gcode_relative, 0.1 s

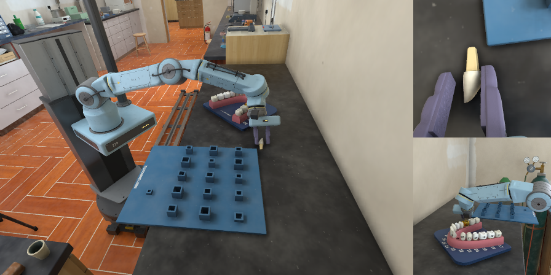R 789 196 16, 39 -51 -77, -82 -57 -4, 28. Camera 1017 -368 491, -51 61 -61, 79 61 -6

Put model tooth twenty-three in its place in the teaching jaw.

G91 G1 X0.0 Y0.0 Z0.0 A0.0 B0.0 C0.0 S1.3
